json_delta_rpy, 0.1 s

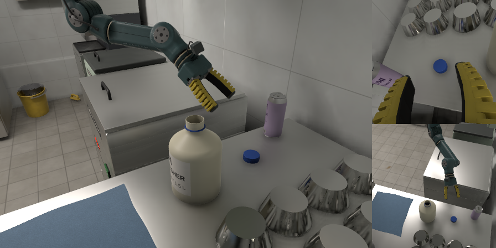R 379 249 155, 68 39 -63, 39 -91 -14, 62. Base. Camera 903 -94 439, -79 36 -49, 43 90 -3

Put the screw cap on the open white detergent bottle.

{"arm": {"position": {"x": 0.0, "y": 0.0, "z": -9.3}, "grip": 0.67}}
